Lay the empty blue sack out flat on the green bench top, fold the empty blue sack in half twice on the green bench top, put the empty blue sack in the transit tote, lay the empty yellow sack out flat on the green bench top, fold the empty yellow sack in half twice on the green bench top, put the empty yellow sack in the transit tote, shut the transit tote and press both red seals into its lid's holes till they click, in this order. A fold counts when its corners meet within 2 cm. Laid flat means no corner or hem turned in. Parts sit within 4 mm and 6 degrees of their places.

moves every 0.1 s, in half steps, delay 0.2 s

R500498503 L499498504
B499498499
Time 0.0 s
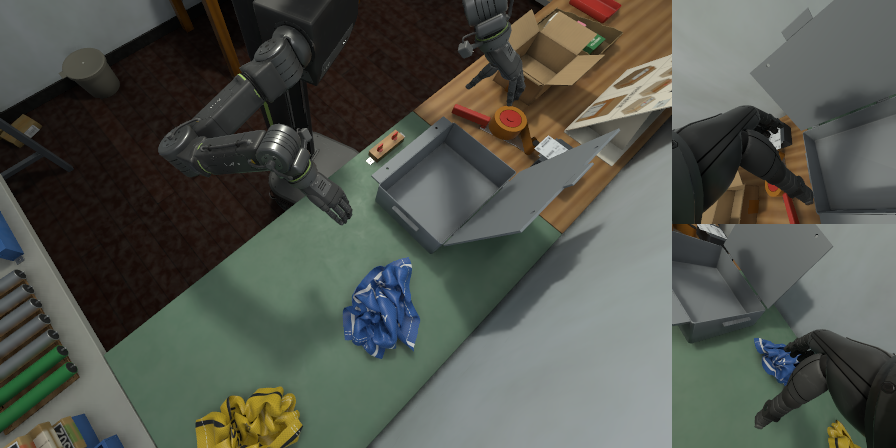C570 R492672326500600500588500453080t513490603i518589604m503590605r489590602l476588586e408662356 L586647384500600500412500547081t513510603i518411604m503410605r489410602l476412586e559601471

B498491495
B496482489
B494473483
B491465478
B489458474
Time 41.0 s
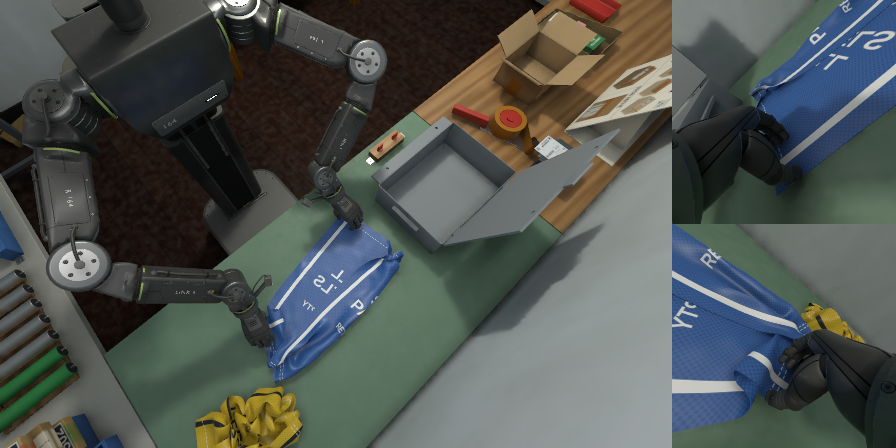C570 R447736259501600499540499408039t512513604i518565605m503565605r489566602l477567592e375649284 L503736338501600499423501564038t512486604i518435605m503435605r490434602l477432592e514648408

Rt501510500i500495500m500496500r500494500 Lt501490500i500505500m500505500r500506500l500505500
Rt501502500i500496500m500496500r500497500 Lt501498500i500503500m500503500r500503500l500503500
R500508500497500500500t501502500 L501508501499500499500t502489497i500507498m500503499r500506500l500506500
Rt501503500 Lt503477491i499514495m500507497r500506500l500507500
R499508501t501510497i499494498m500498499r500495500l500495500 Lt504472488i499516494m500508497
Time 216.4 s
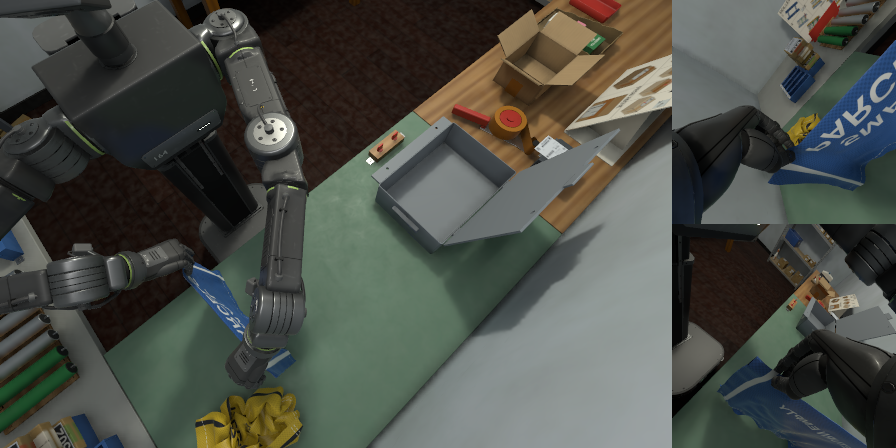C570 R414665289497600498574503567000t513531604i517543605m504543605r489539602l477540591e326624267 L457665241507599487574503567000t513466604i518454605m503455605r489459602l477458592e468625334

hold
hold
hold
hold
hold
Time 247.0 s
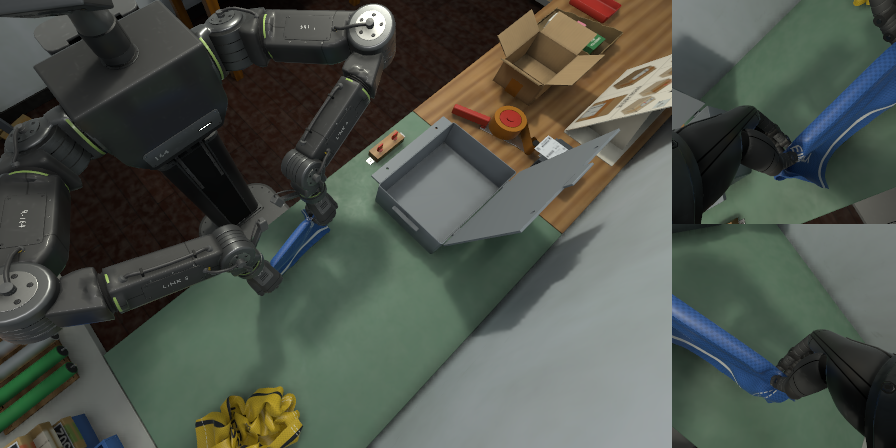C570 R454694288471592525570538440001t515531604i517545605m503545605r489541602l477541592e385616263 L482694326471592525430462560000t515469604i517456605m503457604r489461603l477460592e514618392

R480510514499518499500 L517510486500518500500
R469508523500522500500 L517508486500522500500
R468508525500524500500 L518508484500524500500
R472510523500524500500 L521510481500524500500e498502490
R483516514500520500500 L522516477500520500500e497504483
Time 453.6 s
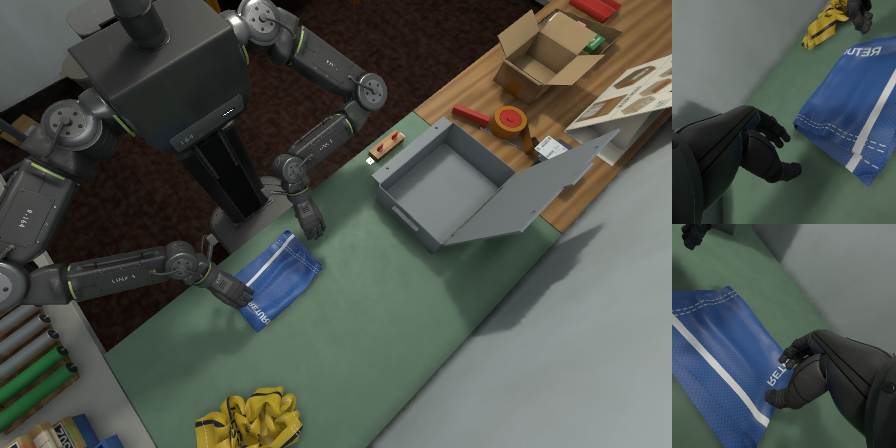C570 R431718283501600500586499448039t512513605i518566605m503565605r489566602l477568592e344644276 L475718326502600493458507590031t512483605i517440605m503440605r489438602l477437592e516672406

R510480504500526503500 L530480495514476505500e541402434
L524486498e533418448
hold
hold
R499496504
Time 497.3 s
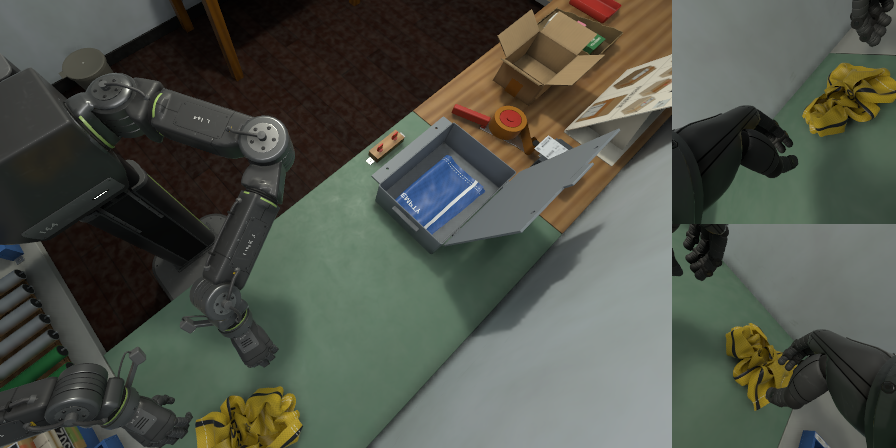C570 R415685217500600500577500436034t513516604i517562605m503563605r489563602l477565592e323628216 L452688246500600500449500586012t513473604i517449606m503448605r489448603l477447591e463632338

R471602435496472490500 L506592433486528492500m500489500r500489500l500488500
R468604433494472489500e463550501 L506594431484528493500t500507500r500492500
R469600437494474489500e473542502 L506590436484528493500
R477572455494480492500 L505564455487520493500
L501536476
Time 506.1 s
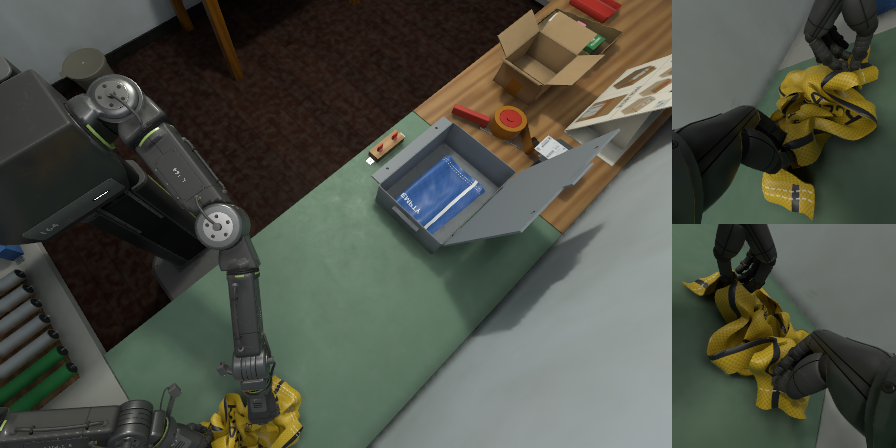C570 R416726198502600498579497438000t513532604i517544605m503545605r489539603l477541592e329650220 L449726213500600495494505600002t513467603i517453605m503453605r489457602l476456592e438655307

hold
R489462503499500499500 L500460525499488499500
R482426505 L502426549497474497500
R476396505499502496500 L504396571496464499500
R473386505499502496500 L501386582496460501500
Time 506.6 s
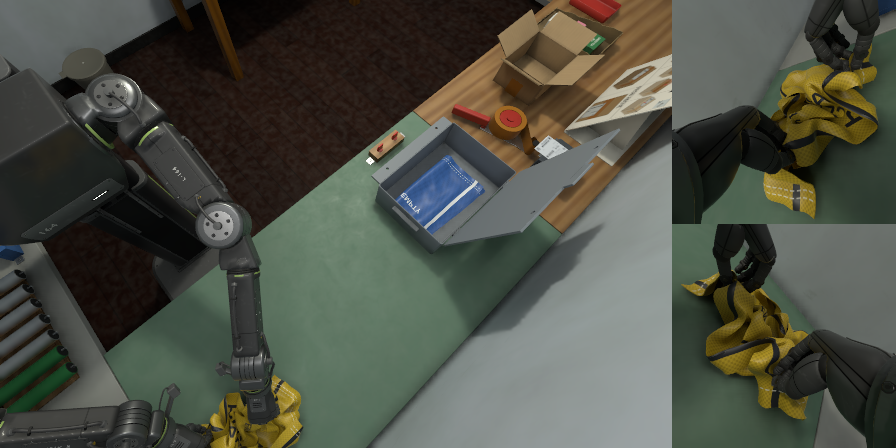C570 R415726198502600498579497438000t513532604i517544605m503545605r489539603l477541592e328649220 L449725213500600495493505600002t513467603i517453605m503453605r489457602l476456592e438654307

R472382506499502496500 L503382583496458501500
R472382503497502497500e456440485 L503382581497458500500
R470382505497502497500e456438488 L504382579497458500500
R470384508497504497500e460442492 L504384579499460499500
R469386515e459444494 L504386582500462500500
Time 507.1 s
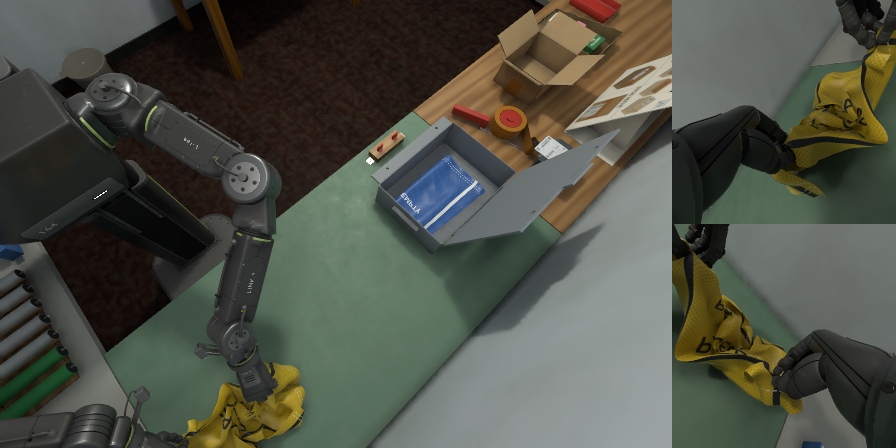C570 R410702198505600496578494437000t513532604i517544605m503545605r489539603l477541592e318639216 L451702229503600493465508593002t512467603i517453605m503453605r489457602l476456592e456636323

R466390523500504500500 L503388586501466501500
R462394533504506504500 L500396592506472506500
R460398542509508508500 L499398596511480508500e517438572
R459402552513508512500 L500402600514486511500
R456406557513508515500 L500406603516490512500
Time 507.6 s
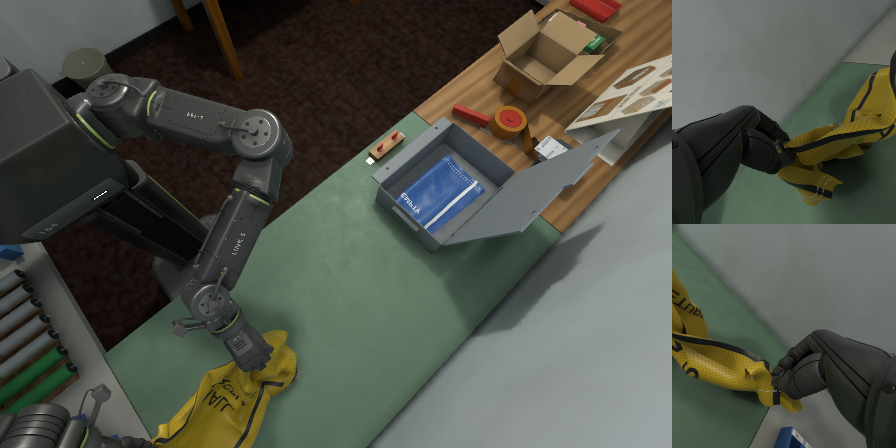C570 R404680202506600496576493435000t513532603i517544605m503545605r489539603l477541592e309628215 L452680245504600493444508582002t512467603i517453605m503453605r489457602l476456592e462625336

R454408562513508515500e486446506 L499408605516492512500e503442578
R453408563513510515500e487428510 L496408605516492512500e494426581
R453408563513510515500e488410519 L496408605517492511500e486412581
R453408563513510515500e488396524 L496408605517490511500e476408582
R452408565513510515500e486390534 L496408605517490514500e469412584
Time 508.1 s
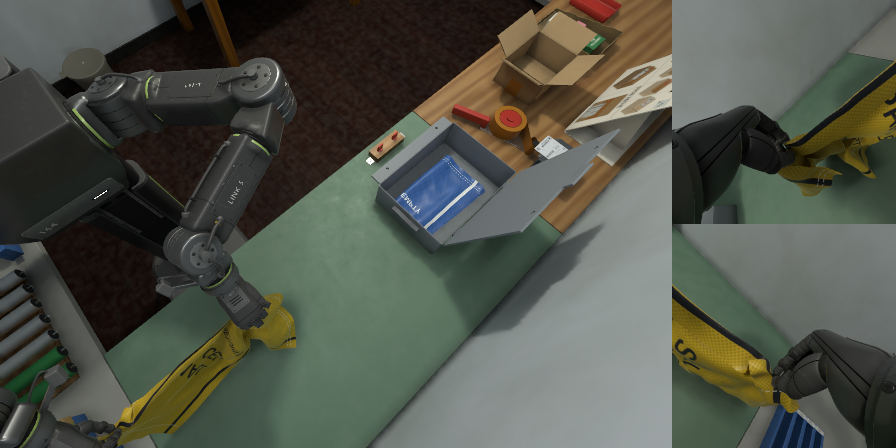C570 R395662213497600504571505430000t513532604i517544605m503545605r489539603l477541592e304617216 L452662265497600502438496578002t512467603i517453605m503453605r489457602l476456592e464613353

R454412562513508515500e487392540 L498412600516490512500e468428583
R465436544e491422533 L497434575e476454560
R481462526507504507500 L497462544509496506500
L497484517
hold
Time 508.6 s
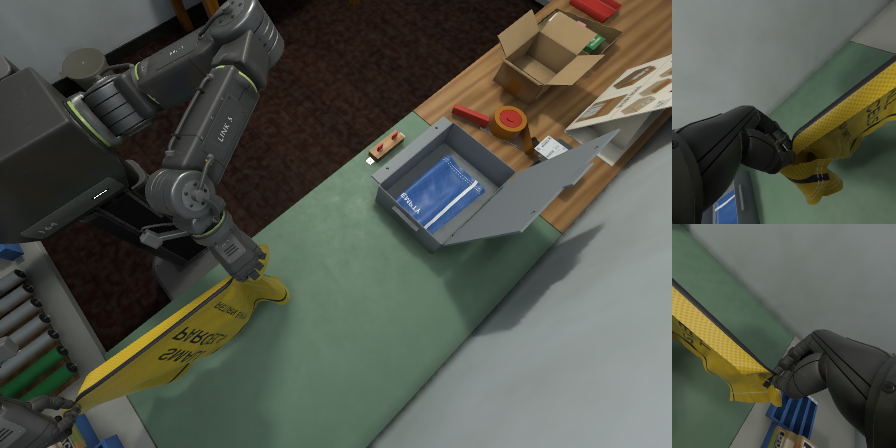C570 R387646225490599512567516427000t513532603i517544605m503543604r489539603l477541592e301598222 L452646283490599511434485574001t514467603i517453605m503453605r490457602l476456592e459598369

hold
hold
hold
B499503500
B496512501
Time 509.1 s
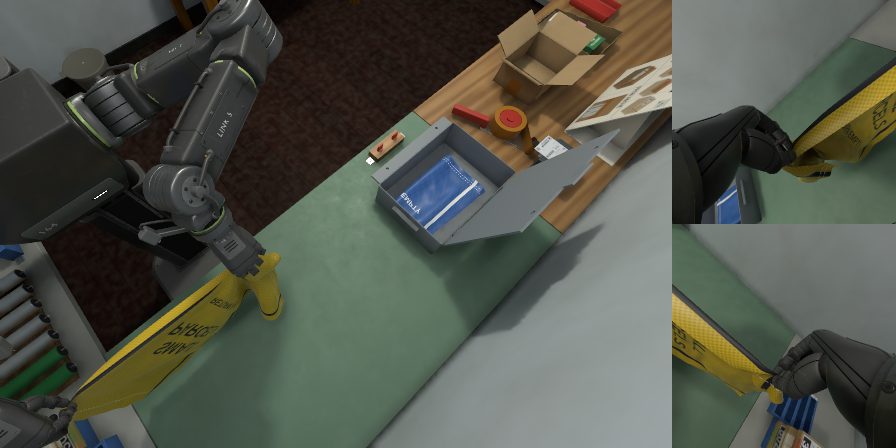C570 R387645225489598514566518427000t513532603i517544605m503543604r489539603l477541592e301596223 L452646284488598513434483573001t514466603i517453605m503453605r490457602l476456592e459596370

B490526502
R503498508 B485539503
B481550503
B479556504
B478558504
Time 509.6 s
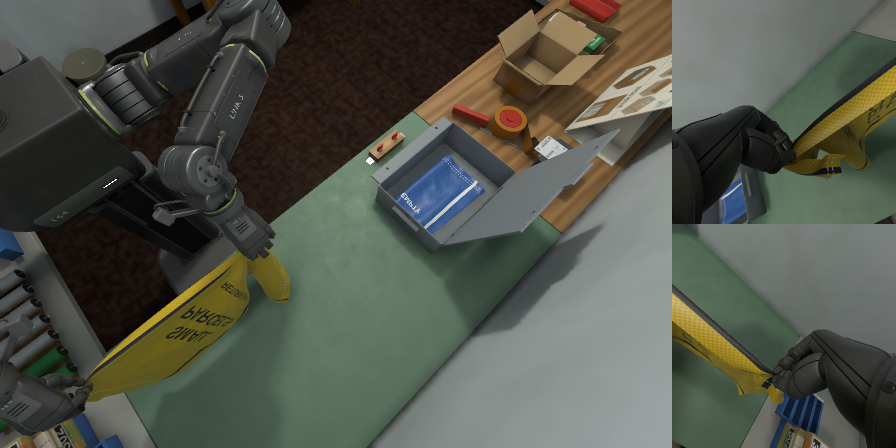C570 R393646235489598514566518427000t513532603i517544605m503543604r489539603l477541592e306595232 L457645295489598513433483572001t514466603i517453605m503453605r490457602l476456592e463597380

B479555504
R494502494500500500500 B482548503
B486537503
B491523502
R493500493 L494498494
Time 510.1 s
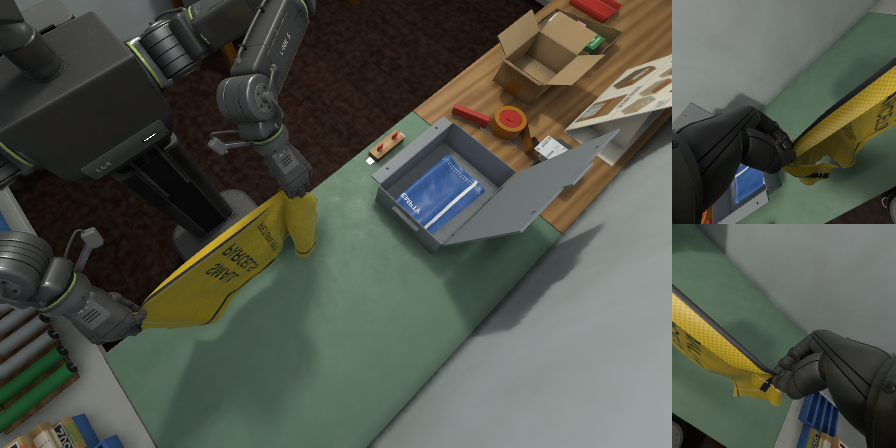C570 R409645264488598513567518428000t513532603i517544605m503543604r489539603l477541592e322596257 L473646324488599512432483572001t514466603i517453605m503453605r490457602l476456592e477596407

hold
hold
hold
hold
hold
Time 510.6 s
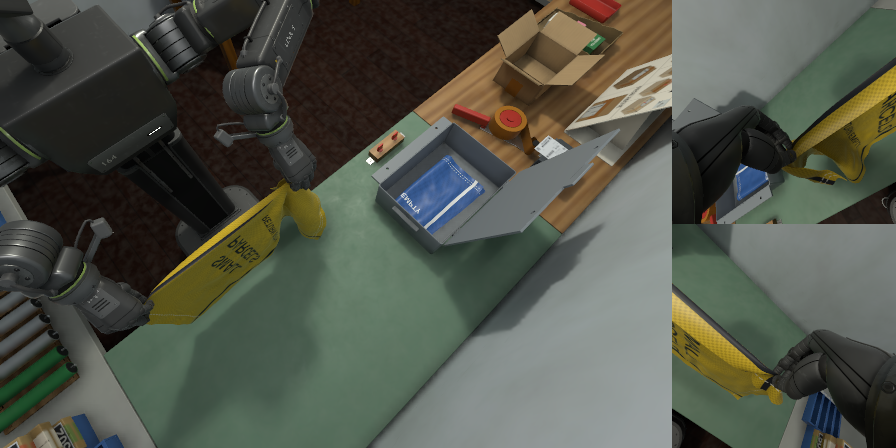C570 R410646266488598513567518428000t513532603i517544605m503543604r489539603l477541592e325596263 L473646326488598513432483571001t514466603i517453605m503453605r490457602l476456592e479596413

hold
hold
hold
hold
hold
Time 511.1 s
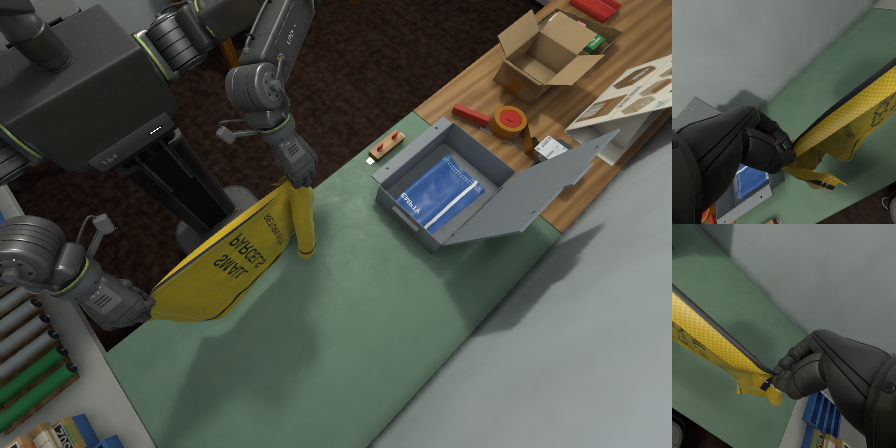C570 R411645267488598513568518428000t513532603i517544605m503543604r489539603l477541592e325595263 L474645327488599512432483571001t514466603i517453605m503453605r490457602l476456592e479596413

hold
hold
hold
hold
hold
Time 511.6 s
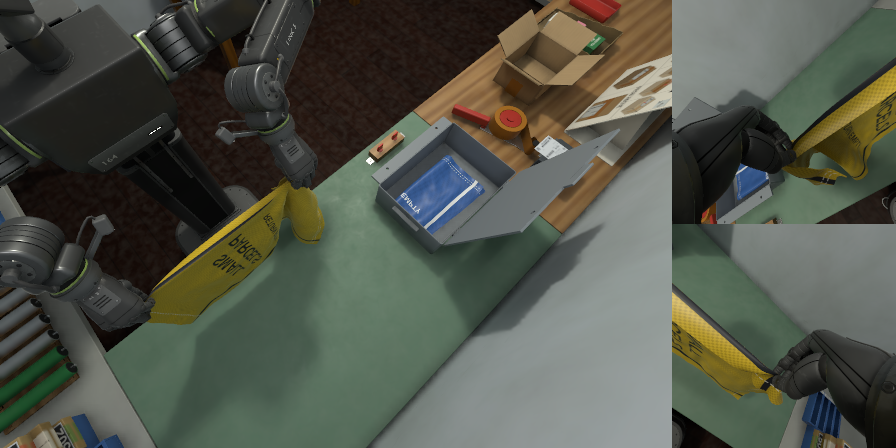C570 R411645267488598513568518428000t513532603i517544605m503543604r489539603l477541592e325595263 L474645327488599513432483571001t514466603i517453605m503453605r490457602l476456592e479596413

hold
hold
hold
hold
hold
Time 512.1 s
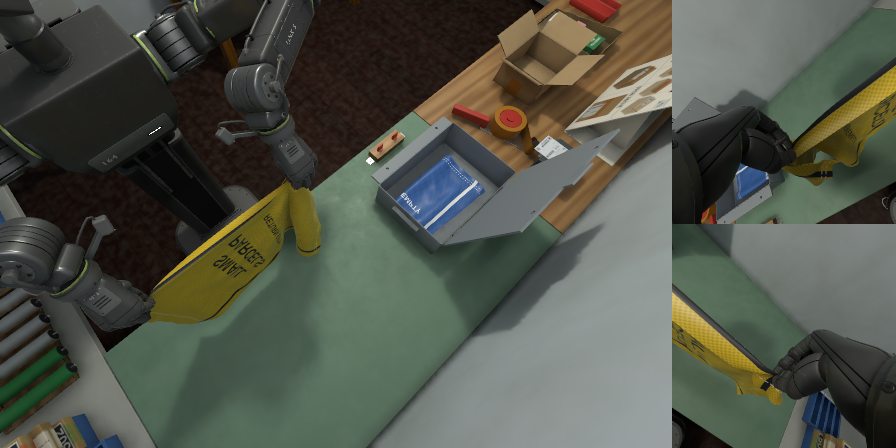C570 R411645267488598513568518428000t513532603i517544605m503543604r489539603l477541592e325595263 L474646327488599513432483571001t514466603i517453605m503453605r490457602l476456592e479596413

hold
hold
hold
hold
hold
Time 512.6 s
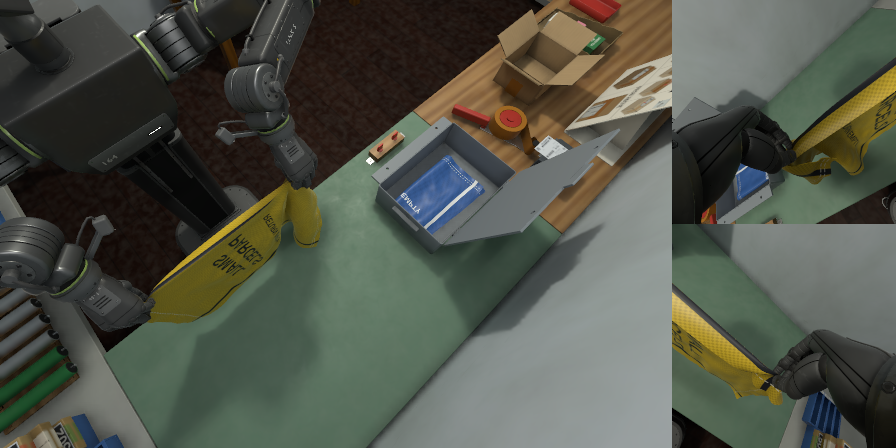C570 R411645267488598513568518428000t513532603i517544605m503543604r489539603l477541592e325595263 L474646327488599513432483571001t514466603i517453605m503453605r490457602l476456592e479596413

hold
hold
hold
hold
hold
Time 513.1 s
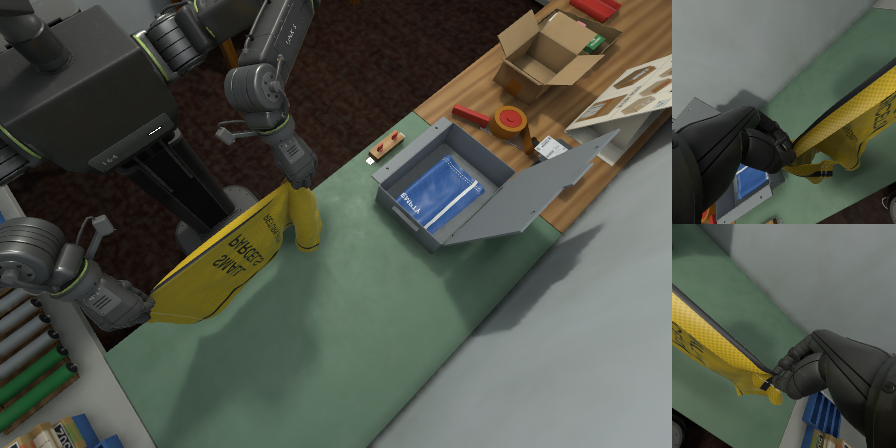C570 R411645267488598513568518428000t513532603i517544605m503543604r489539603l477541592e325595263 L474645327488599513432483571001t514466603i517453605m503453605r490457602l476456592e479596413

hold
hold
hold
hold
hold
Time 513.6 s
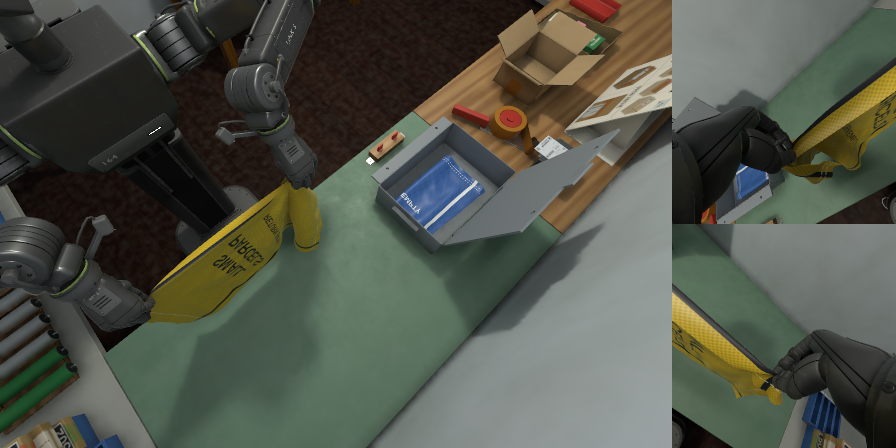C570 R411645267488598513568518428000t513532603i517544605m503543604r489539603l477541592e325595263 L474645327488599513432483571001t514466603i517453605m503453605r490457602l476456592e479596413

hold
hold
hold
hold
hold
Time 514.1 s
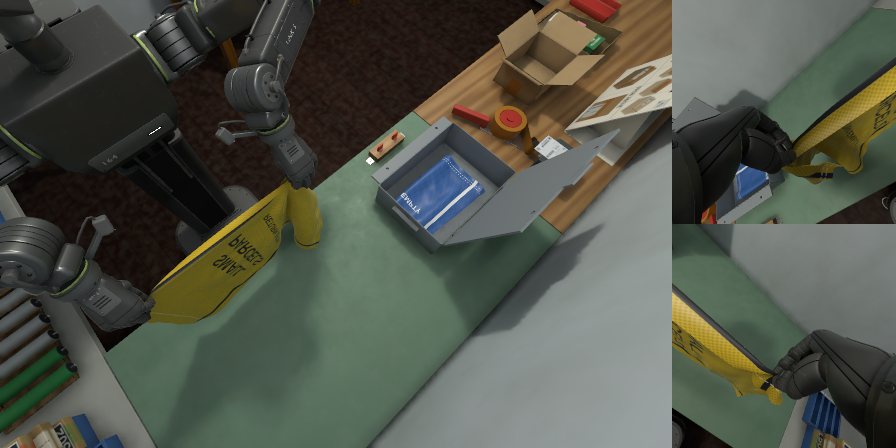C570 R411645267488598513568518428000t513532603i517544605m503543604r489539603l477541592e325595263 L474645327488599513432483571001t514466603i517453605m503453605r490457602l476456592e479596413

hold
hold
hold
hold
hold
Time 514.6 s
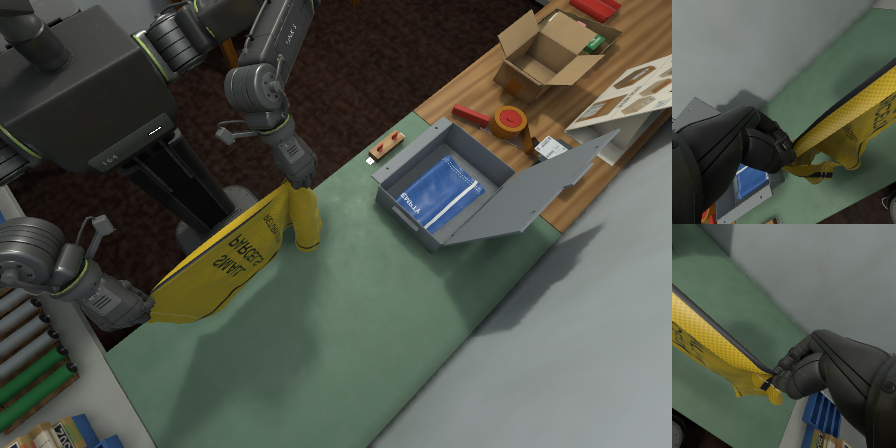C570 R411645267488598513568518428000t513532603i517544605m503543604r489539603l477541592e325595263 L474646327488599513432483571001t514466603i517453605m503453605r490457602l476456592e479596413

hold
R494498547507496507500e513470515 L495498543509506506500e494496533
R489498592512490514500e525440532 L490498582516514512500e490510562
R484498629517486519500e538416547 L488496616522520518500e485518588
R483498645519486524500e545424546 L487498632523522519500e482526594
R483498647520486525500e554442539 L487498635526522519500e472518592
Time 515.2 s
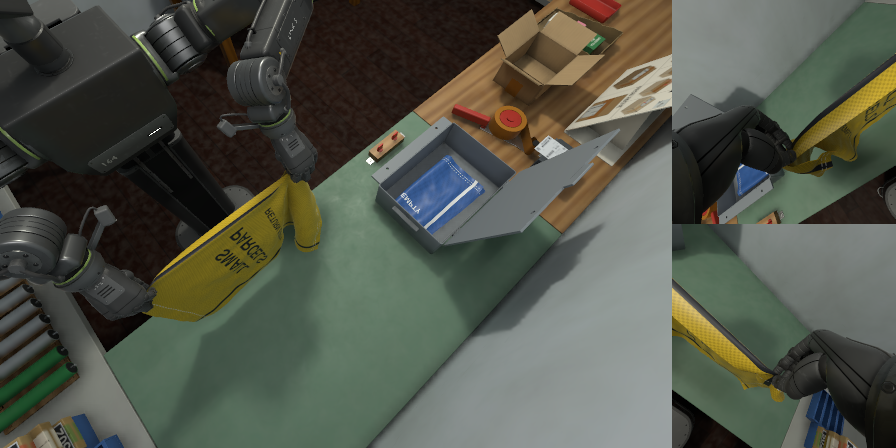C570 R410646271486598516568521430000t513532603i517544605m503543604r489539603l477541592e326592264 L474646331487598516434479572001t514466603i517453605m503453605r490457602l476456592e479596417

R480504642523486525500e557464527 L483504628527522521500e462500586
R465526611523488525500e543488511 L466524598527520521500e470494557
R446552573523490525500e521512493 L449548562527516521500e486492520
R427568515519494521500e481536473 L428566508524510515500e509484464
R413574466514496517500e443554461 L414572462520504511500e520460416
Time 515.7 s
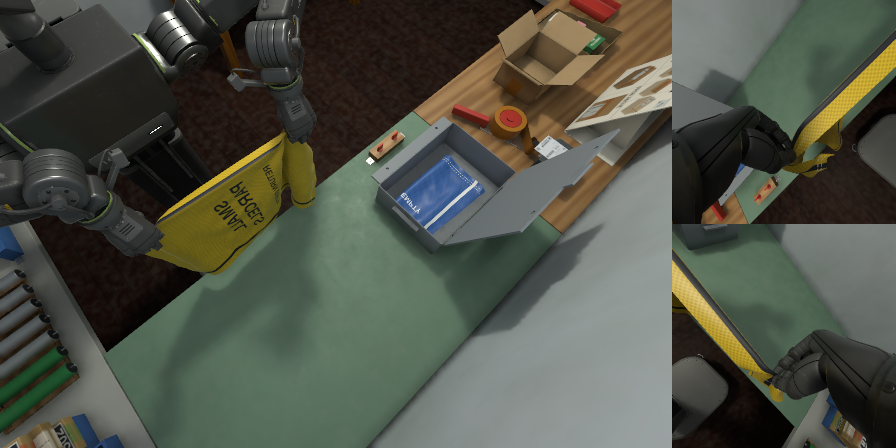C570 R406647301467591527569542442000t513532603i517544605m503543604r489539603l477541592e336581271 L470647358477591535450458576001t514466603i517453605m503453605r490457602l476456592e474600435

R411574428510498513500e420566459 L411574428514502508500e522444374
R418578410509500508500e417570462 L418576410510500507500e519448354
R447582405500500500500e433572466 L446584403499500501500e527488362
R480588403493500490500e453574471 L478590401487500493500e537532383
R511592405484500482500e477570472 L510594404477500489500e544574412
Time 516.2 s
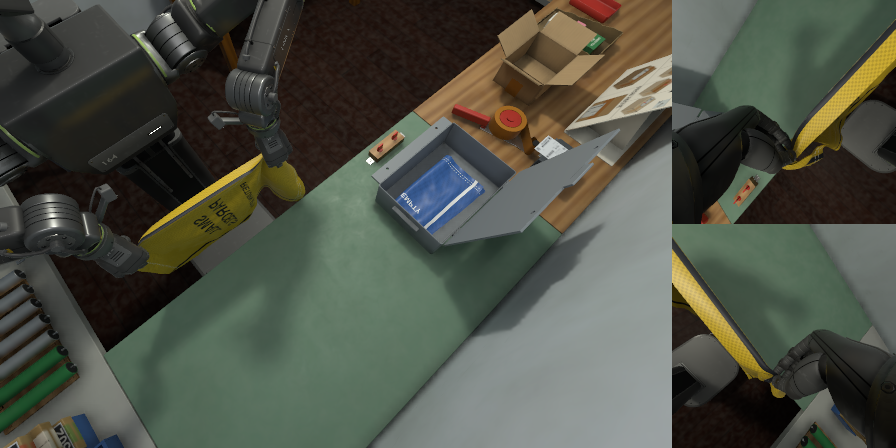C570 R390662293458584534566554448000t513532603i517544605m503543604r489539603l477541592e326591265 L455661350472584547456445571001t514466603i517453605m503453605r490457602l476456592e476592420

R532594406481500479500e491578472 L531596405473500488500e541584426
R544594406480500478500e501584473 L544596406471500486500e533582432
R548594404478500476500e508584474 L548596404471500484500e526582436
R549592403480502475500 L551592404473498482500e519576437
R553590404478504474500 L556590404471496481500e512570436
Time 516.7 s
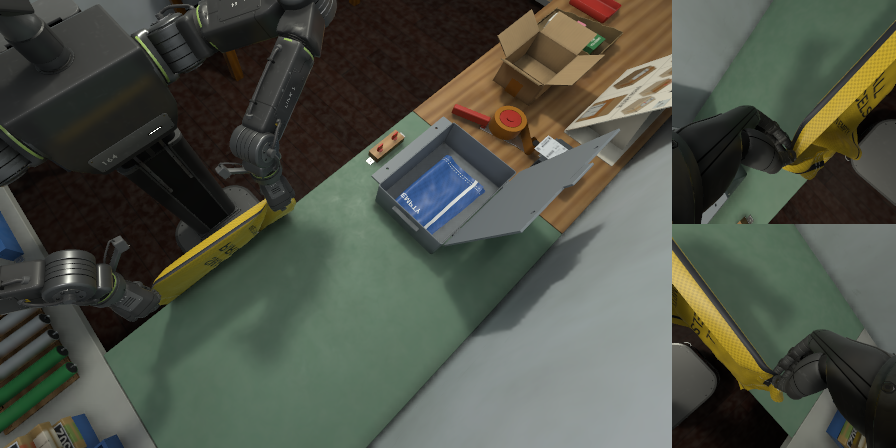C570 R394680273467591526571542444000t513532603i517544605m503543604r489539603l477541592e320606259 L458680330478591536453458577001t514466603i517453605m503453605r490457602l476456592e483602400

R561586406477506472500 L562586407470492479500e506566439
R568584407475508474500 L568586407470490479500e500562436
R572580408474510472500 L572582408468490478500e497568439
R575578408474512472500 L575582408468490478500e493568438
R575578408474512472500 L575580408468488478500
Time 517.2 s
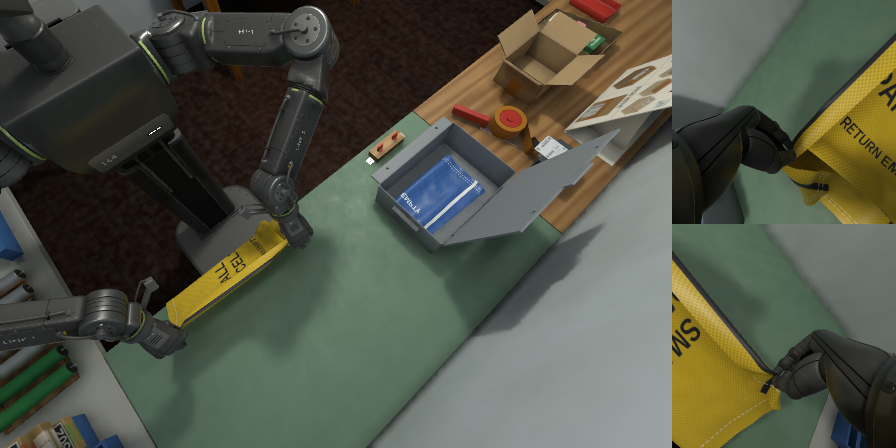C570 R405698253483598514574522437000t513532603i517544605m503543604r489539603l477541592e325618256 L470698310489598519446478581001t514466603i517453605m503453605r490457602l476456592e485615387

R575578408474512472500 L575580408470488476500
R575578408474510472500 L575580408470488476500
R576580410475510471500t501507498 L575580408470490476500
R576580410475512471500e572596520 L573580410470490476500e462600433
R576580412477512472500 L573582412471490478500e449604432
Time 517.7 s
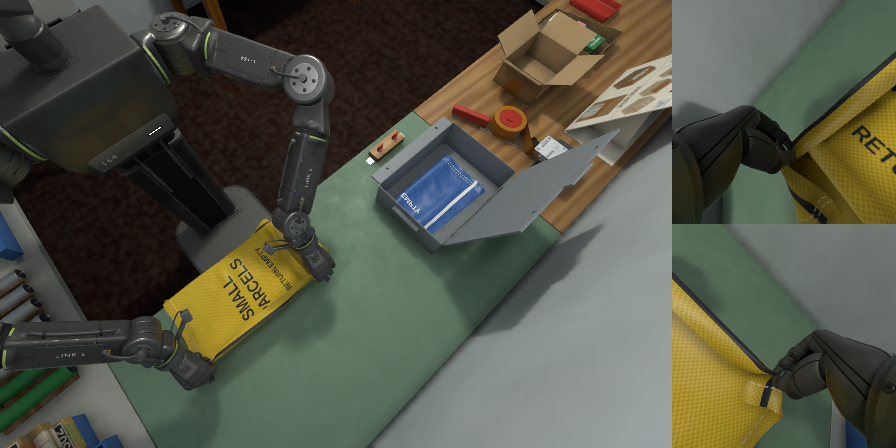C570 R420714234500600498571499429000t513533603i517544605m503543604r489539603l477541592e337630255 L484714291502600500439501579001t514466603i517453605m503453605r490457602l476456592e482630375

R569580422478510476500i500493498l500499500 L566582422474490481500e439604430
R558578440483506481500 L557578435480494483500e434598436
R539556463 L536556460
Rt501508497 L519530480
R510508496496500496500i499493497
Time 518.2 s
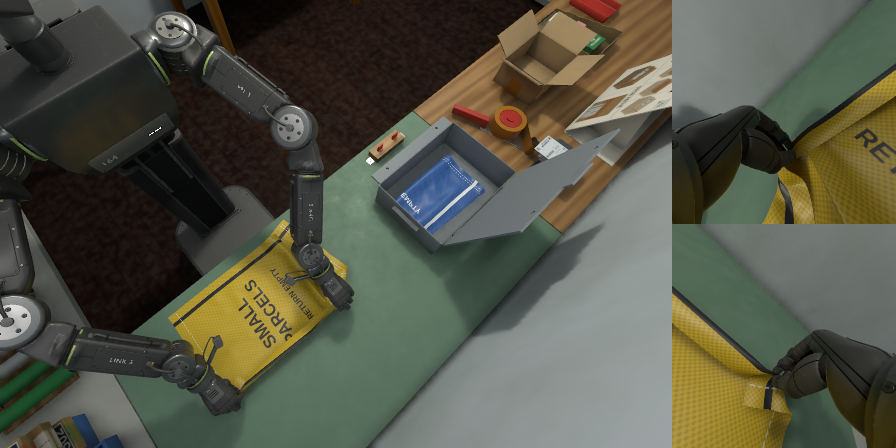C570 R432729218513598485565480427000t513533603i518544606m503543604r489539603l477541592e351648260 L497729275513598485436520574001t514466603i517453605m503453605r490457602l476456592e473648362

hold
L500500503
L500500503499500499500
R500498503
hold
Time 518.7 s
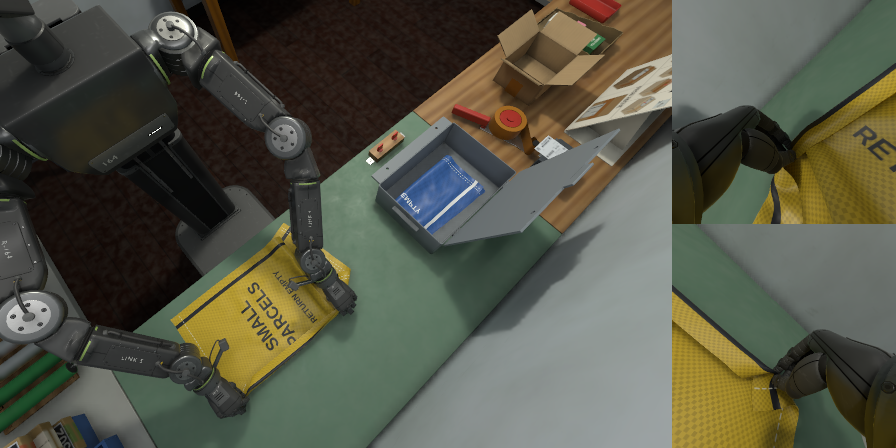C570 R435733215516597482564476427000t513533603i518545606m503543604r489539603l477540592e354654262 L499733272516597483436524573001t514466603i517453605m503453605r490457602l476456592e469653359

hold
hold
R500496503t500505499i499495499m500502501r500502500l499502501 L500496503t499496498i500502499m500500499r500498501l500498501
R501496501501500501500t500494501i500506501m500511502r500509501l497511502 L501496501500500503500t499506501i500493501m500492501r499489501l498490502
R503494500503500503500t500482501i500517500m500517501r500525501l499524501 L503494500501500504500t499518501i500483501m500487500r500480501l500479501
R503492500504500504500t500478501i500518499m500519500r500523500l501525499 L503492500504500504500t499523502i500482501m500484501r500477500l499480500
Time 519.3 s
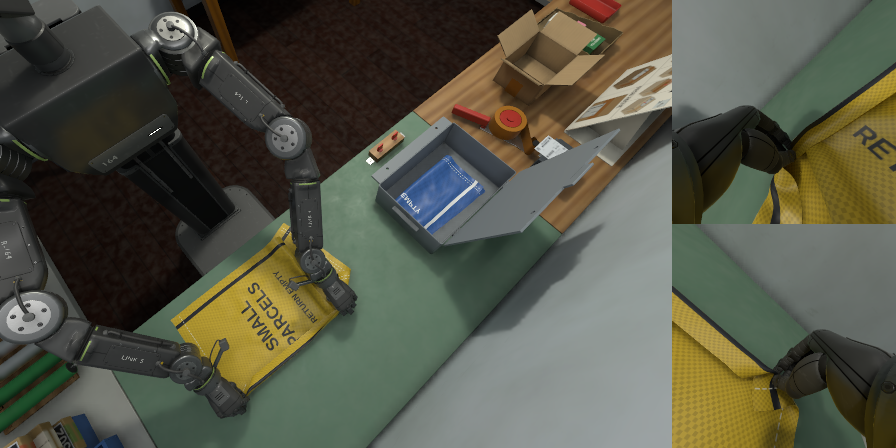C570 R435733215516597482564476427000t513533603i518545606m503544604r489540602l476541592e354654262 L500733272516597482436524573001t514466603i517453605m503452605r489456602l476454592e469654359

R501478504504500504500i500518498 L499480504504500504500t499518501i500486500m500487500r501485499l502485498
R496462510506500506500m500510500r501508499l502508499 L495464511506500506500m500491500
R478434523509500508500r501505499l501504499 L482436527509500508500l501496499
R458418540512500511500 L465418544512500511500r500499500e546418539
R432428562512500511500e427420466 L445426572512500511500l500499500e552420561
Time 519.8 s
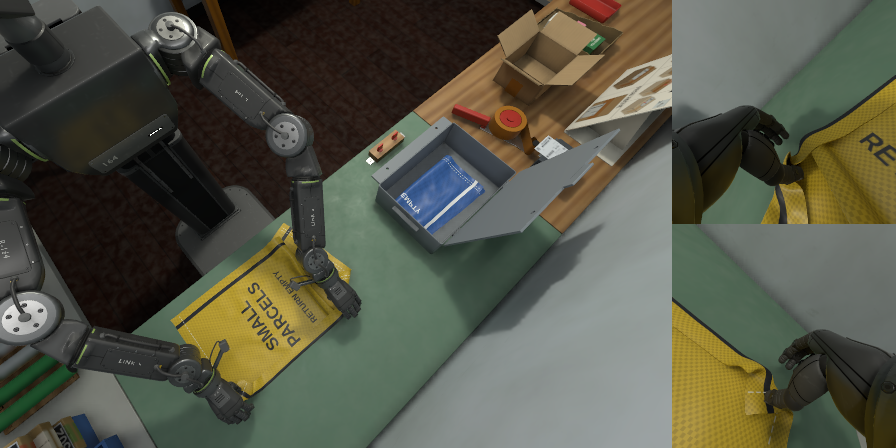C570 R436731215514598484565479427040t513512604i518566606m503565605r489564603l477568592e355651262 L500731272514598484435521573042t512488605i517434606m503434605r490433602l476432592e470651359

R411450578512500511500r500501500 L428450595512500511500e548434568
R396474588510500510500 L419474610510500510500
R391486592509500508500 L416488616509500508500
R389494595510500507500 L414494615509500508500
R389496595510500507500e402488500 L414496615509500508500e524486570
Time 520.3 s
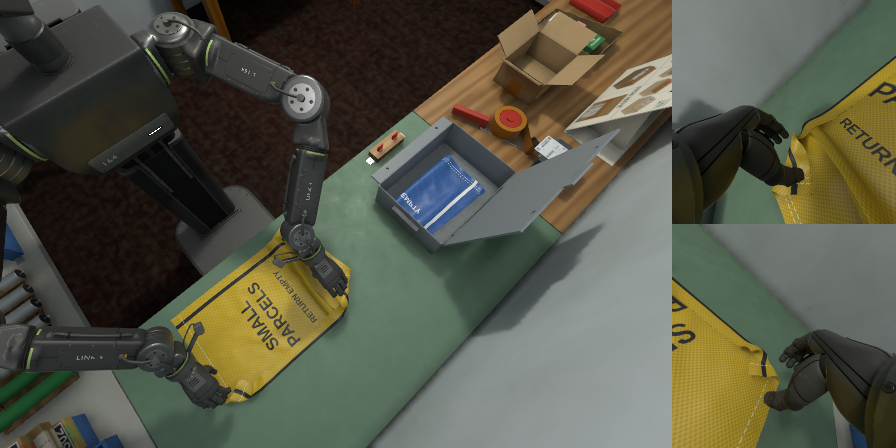C570 R421719228507599491565489425044t513511604i518567605m503568605r490568602l477570591e341637256 L488719288507599492434511574044t512489605i517433605m503432605r490432602l477430592e480638371

R390496594510498507500e407488505 L413496616509500508500e517492563
R390496594509498508500e410490510 L413498616510500507500e515494562
R390496594509500508500e410496516 L413498616510500507500e514496561
R394496590507500507500e411504520 L419498610507500507500e508504558
R422498566e432506518 L438498582506500506500e506502539
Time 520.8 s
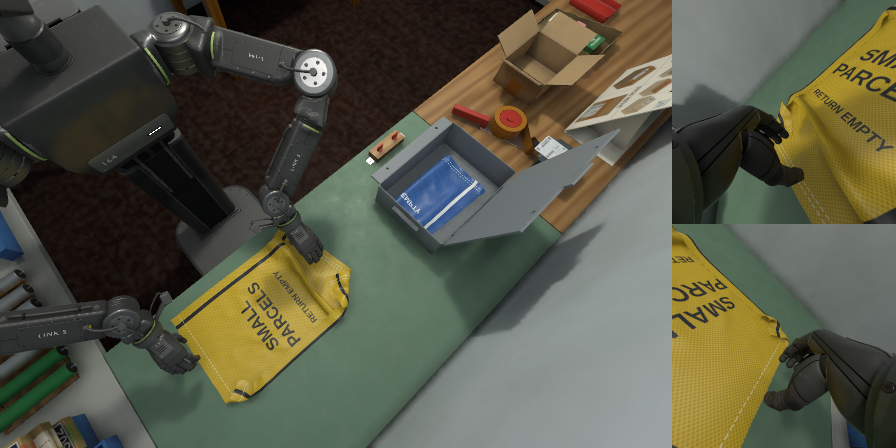C570 R400718247503600497566496425044t513511604i518567605m503568605r490568602l477570591e321635256 L472718311503600497434504575044t512489605i517433605m503432605r490432602l477430592e485635386

hold
hold
R496500504 L497500506
R499500504501500501500 L500500503
R499498504
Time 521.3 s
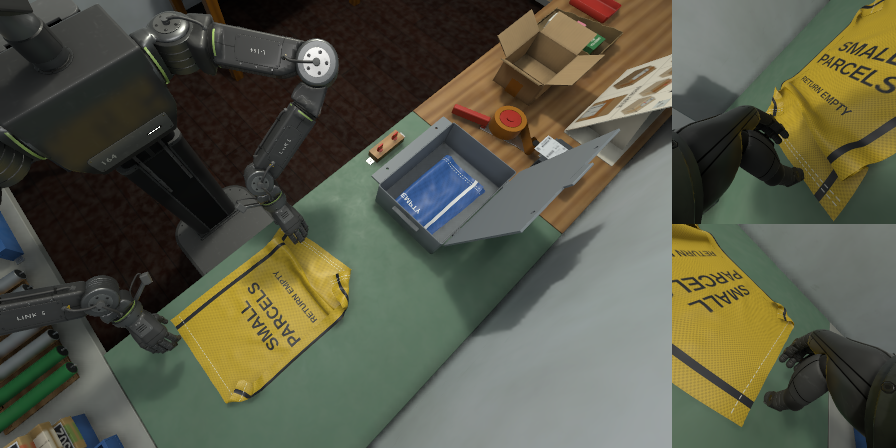C570 R388718257501600499566499425044t513511604i518567605m503568605r490568602l477570591e308636259 L463718323500600500434501575044t512489605i517433605m503432605r490432602l477430592e486636393

hold
hold
R496528513t500503500i500499500r500498500l500498500 L486528514500484500500t500498500i500501500m500501500r500502500l500502500
R492558526t500508500i500496500m500498500 L475558526499470499500t501493499i500504500m500502500
R489582534499500499500t500502500i500499500m500499500 L467582535499460499500t500498500i500501500m500501500
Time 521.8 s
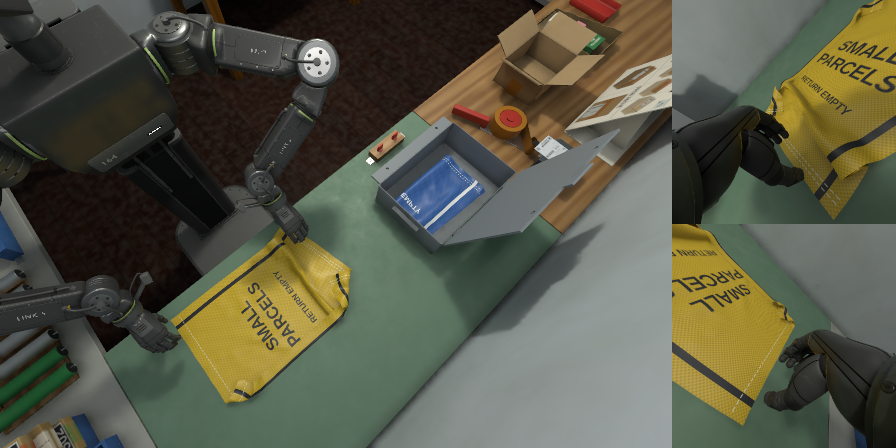C570 R388718257500600500566500425044t513511604i518567605m503568605r490568602l477570591e308636259 L463718323500600500433500575044t512489605i517433605m503432605r490432602l477430592e486636394

R491584533t500506500i500496500m500498500 L468584533499462499500t500494499i500504499m500502499e480576466
R493576524t500497500i500501500 L475576526499474499500t500502500i500499500m500501500e481562473
R496564516 L485564516e484546479
R497542509 L493542507
L497522503500498500500
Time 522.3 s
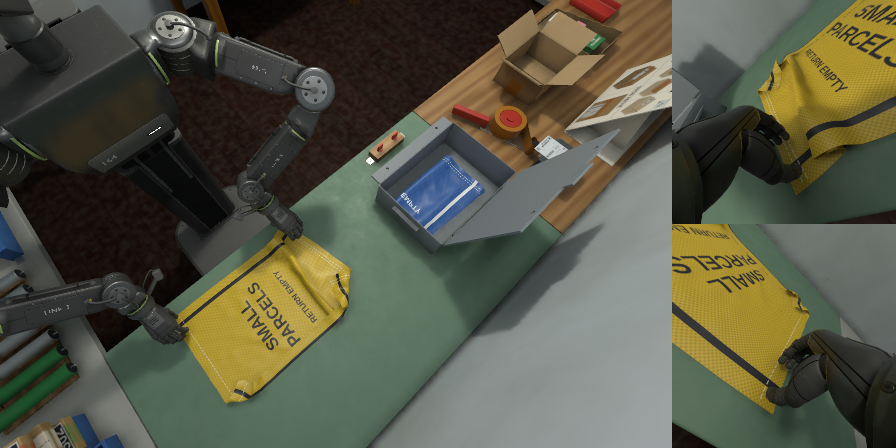C570 R386733262501600499566499425037t513516605i518564605m503566605r490566602l477568591e312644259 L458733329501600499419501558037t513485604i517436605m503434605r490434602l477432592e484648389

R497508503
hold
hold
Lt501502501
Rt501501501i500497500m500498501r500497500l500496500 Lt500499501i500503500m500502501r500503500l500503500
Rt501507500i500492500m500492500r500492500l500490500 Lt500493500i500508500m500508500r500508500l500508500
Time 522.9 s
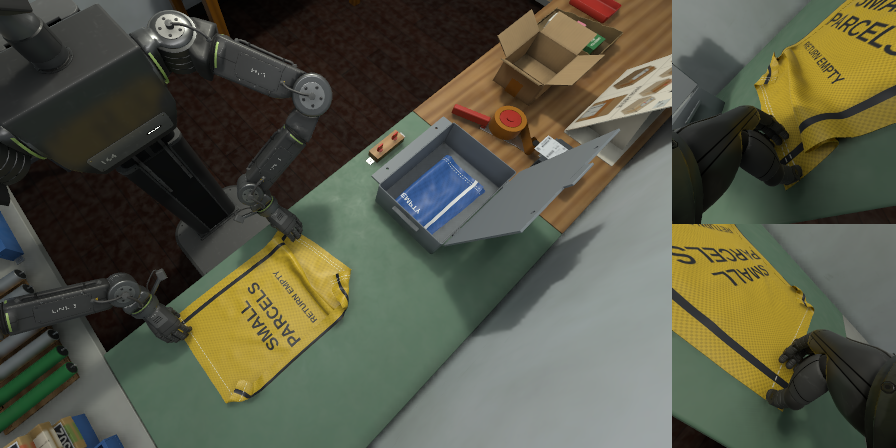C570 R386736263501600499566499425039t512514604i518566605m503566605r490566602l477568591e314646259 L457736329501600499418501557039t512486604i517434605m503435605r490434602l477432592e482651387

Rt501511500i500488500m500488500r500488500l500487500 Lt500489500i500512500m500512500r500512500l500512500
Rt501512500i500488500m500488500r500489500l500492500 L500508503499500499500t501488500i500512500m500512500r500511500l500511500
R499508499499500499500i500494500m500495500r500495500l500495500 Li500506500m500505500r500505500l501505500
Rt501504500i500496500m500496500r500497500 Lt501496500i500504500m500503500r500503500l501503500
Rt501499500i500499500m500500501r500498500l500498500 Lt501500500r500503500l500502500
Rt502511497i500492498m500497499r500493500l500494500 Lt502489497i500508498m500504499r500508500l500507500
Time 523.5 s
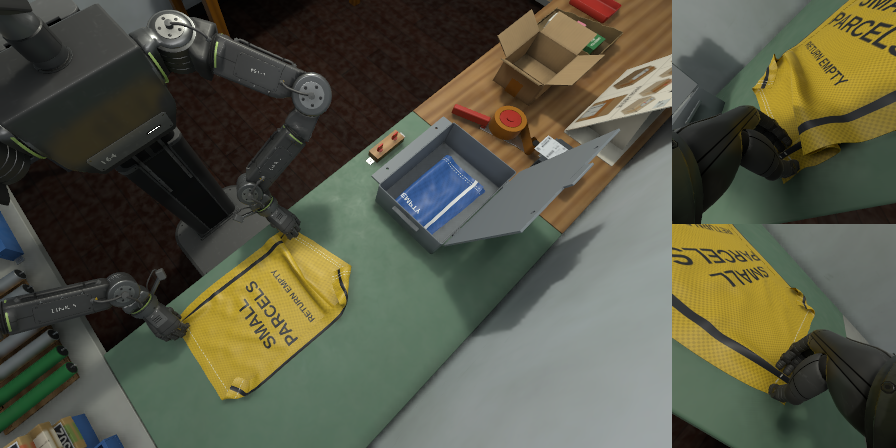C570 R386736263501600499566499425018t512523605i518553606m503553605r490553602l477556591e314646259 L457736329501600499418501557018t512477605i517447606m503447605r490446602l477445592e482651388

Rt503523492i499487495m500494497l500494500 Lt503478492i500513495m500507497l500507500
R499508499499500499500t504527489i499485494m500493497l500495500 L503508500499500499500t503476491i500514495m500507498
Rt502517493r500497500l500497500 Lt501486495i499508497r500503500l500503500
Rt501511496i500493498m500497500 Lt501491497i499505499m500502500
Rt501509497i500494498l500498500 Lt500494498i499504499r500502500l500502500
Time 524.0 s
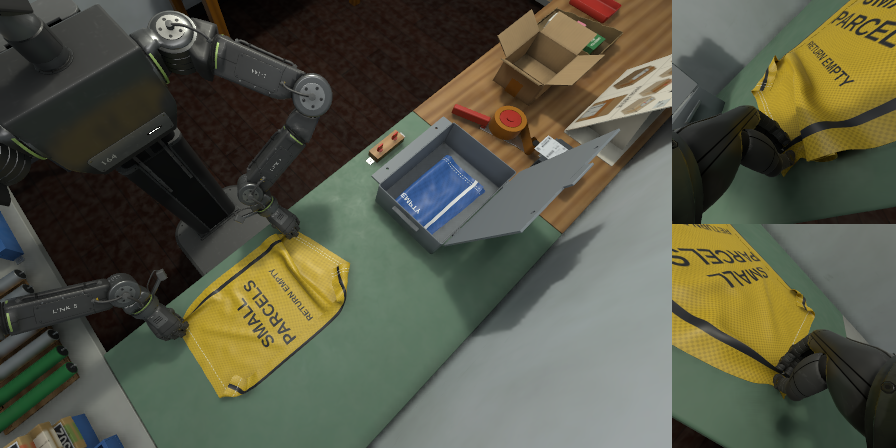C570 R386736263501600499566498425000t513534601i517546603m503549603r490547602l477549592e314647259 L457736329501600499418502557001t514467602i518454603m503452603r490454602l477452592e482651388

R499504501t501506498i500495499r500498500l500498500 Lt500497499i500503499m500502500r500502500l500502500
Rt500503499i500496499m500498500l500498500 L500506503t500499500i500502500m500501501l500502500
Rt500500501i500498500m500499501r500498500l500498500 Lt500501501i500501500
Rt500499501 Lt500502501
Rt500498501i500499500m500500501 Lt500502501r500501500l500501500
Rr500498500l500499500 Lt500503501i500500501
R499504501t500501500i500497500m500499501 L499504501t500499500i500502500
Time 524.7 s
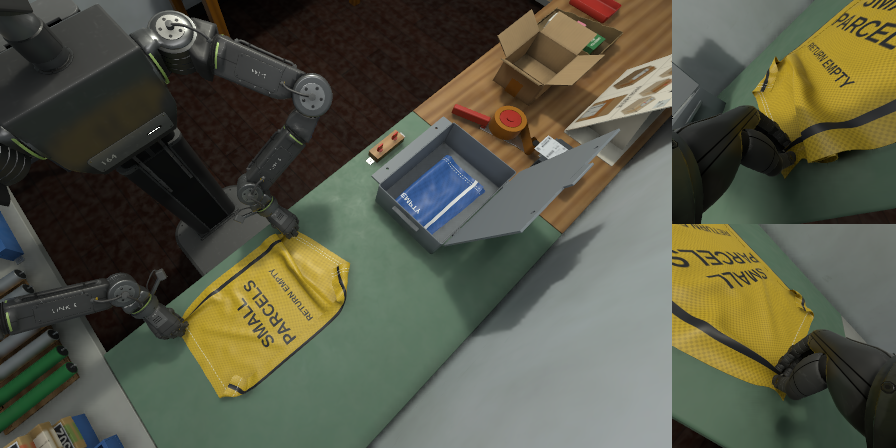C570 R386736263502600498566497425001t513533603i518546604m503547604r490543603l477545592e314647259 L457736329502600498418503557001t513468603i517454604m503453604r490457603l477456592e482652388

R499500501t500505499i499496499m500499500 L497500503t500495499i500504499m500502500
R499498501 L497498503t500494498r500501499l500501500
R497496503t500506498i499495498m501498499l500499500 L500496503t500493498i500504498
L500496503i500505498m501503499r500502500
hold
